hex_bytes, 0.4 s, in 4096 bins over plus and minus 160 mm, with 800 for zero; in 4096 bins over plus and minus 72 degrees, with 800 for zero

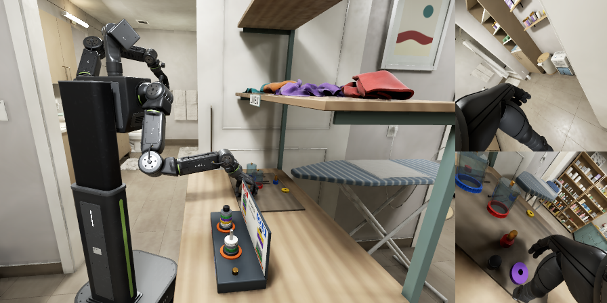R 90 447 896, 0 100 0, 98 0 18, 63, tips 13 1 105, 20 77 106, 6 76 105, -8 34 55, -18 33 50. L -406 1 1450, 0 100 0, -31 0 -95, 81, tips 13 10 103, 18 -89 104, 3 -90 105, -11 -90 102, -24 -88 86. Base. Camera 493, 1 27 96, 100 -2 0

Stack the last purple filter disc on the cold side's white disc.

7F17FA8D88017F37FF6028028268007FF7D98007FF7BF800800800800800800800800800800800800800000800800800800800800800800800800800800800800800800800800
